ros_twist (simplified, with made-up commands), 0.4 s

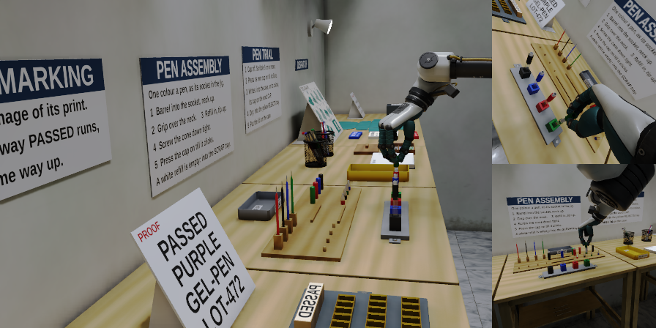R 452 -517 136, 4 2 -100, 84 54 4, 4, tips 14 35 124, 23 54 125, 6 54 126, -11 43 56, -22 42 51. Base. Camera 381 800 394, 33 -92 -20, -94 -33 -5

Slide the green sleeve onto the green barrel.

twist: {linear: {x: -0.001, y: 0.002, z: -0.058}, angular: {x: 0.00, y: 0.00, z: 0.00}}
gripper: {position: 0.000}
thumb: {thumb_x: 0.000, thumb_y: 0.000, thumb_z: 0.000}
index: {index_x: -0.001, index_y: -0.003, index_z: -0.001}
middle: {middle_x: 0.000, middle_y: 0.000, middle_z: 0.000}
ring: {ring_x: 0.000, ring_y: 0.000, ring_z: 0.000}
little: {little_x: 0.000, little_y: 0.000, little_z: 0.000}
cmd_vel: {linear: {x: 0.000, y: 0.000}, angular: {z: 0.000}}
